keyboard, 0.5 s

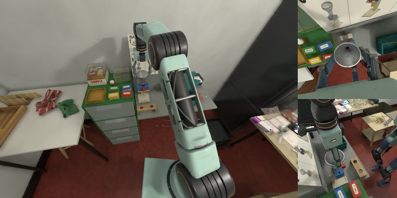R -46 467 632, -1 100 0, 99 1 17, 89. Camera 731, 0 76 65, 100 0 0

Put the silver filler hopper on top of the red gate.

> f10 s2 x8
